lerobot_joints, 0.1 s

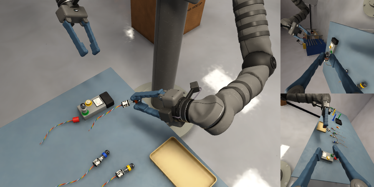R joints 30 33 -28 123 -134 78 108, 511 -33 209, 36 79 -49, 86 -8 50, 41. L joints 35 39 -18 83 -108 106 -22, 562 208 162, 4 -89 -45, 15 45 -88, 17. Camera 915 471 786, -49 -35 -80, -58 81 0
{"right_j1.pos": 29.8, "right_j2.pos": 33.4, "right_j3.pos": -28.0, "right_j4.pos": 122.8, "right_j5.pos": -134.2, "right_j6.pos": 78.2, "right_j7.pos": 108.5, "right_grip.pos": 33, "left_j1.pos": 34.8, "left_j2.pos": 39.0, "left_j3.pos": -17.9, "left_j4.pos": 83.4, "left_j5.pos": -108.4, "left_j6.pos": 106.0, "left_j7.pos": -21.9, "left_grip.pos": 14}

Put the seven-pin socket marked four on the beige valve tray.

{"right_j1.pos": 29.9, "right_j2.pos": 33.5, "right_j3.pos": -28.0, "right_j4.pos": 122.7, "right_j5.pos": -134.1, "right_j6.pos": 78.3, "right_j7.pos": 108.4, "right_grip.pos": 33, "left_j1.pos": 39.7, "left_j2.pos": 45.8, "left_j3.pos": -24.2, "left_j4.pos": 75.4, "left_j5.pos": -109.3, "left_j6.pos": 108.1, "left_j7.pos": -54.8, "left_grip.pos": 0}
